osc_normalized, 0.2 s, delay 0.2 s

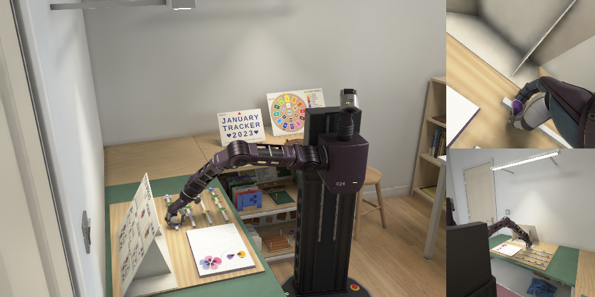R 62 -732 828, 6 -1 -100, 13 -99 2, 31, tips 13 17 105, 20 61 106, 5 61 105, -8 35 53, -18 33 48. Base. Camera 1602 -649 1819, -92 8 -39, 10 99 -3

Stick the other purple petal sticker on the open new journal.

[0.002, 0.003, 0.052, 0.000, 0.000, 0.000, 0.60, 0.000, 0.000, 0.000, 0.000, 0.000, 0.000, 0.000, 0.000, 0.000, 0.000, 0.000, 0.000, 0.000, 0.000, 0.000, 0.000, 0.000, 0.000]
